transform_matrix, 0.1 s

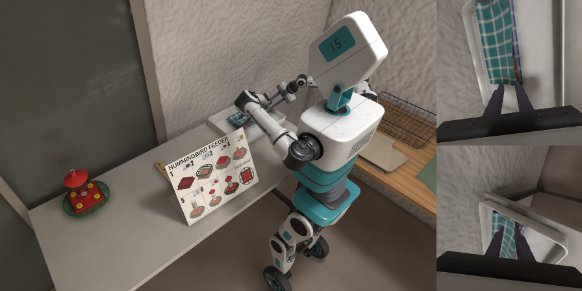R 605 -272 71, 51 36 -78, -84 1 -55, 30. L 598 -29 73, 53 -1 -85, -85 1 -53, 30. Base. Camera -314 923 1120, 56 -46 -69, -64 -77 0
right matrix: 0.192 -0.836 0.513 0.605 -0.931 0.009 0.364 -0.272 -0.309 -0.548 -0.777 0.071; gripper: 0.030
left matrix: -0.015 -0.849 0.529 0.598 -1.000 0.011 -0.009 -0.029 0.002 -0.529 -0.849 0.073; gripper: 0.030
base: 0.000 0.000 0.000

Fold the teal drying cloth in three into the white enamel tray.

right matrix: 0.191 -0.838 0.512 0.591 -0.931 0.010 0.365 -0.272 -0.310 -0.546 -0.778 0.076
left matrix: -0.014 -0.850 0.527 0.584 -1.000 0.011 -0.008 -0.028 0.001 -0.527 -0.850 0.079
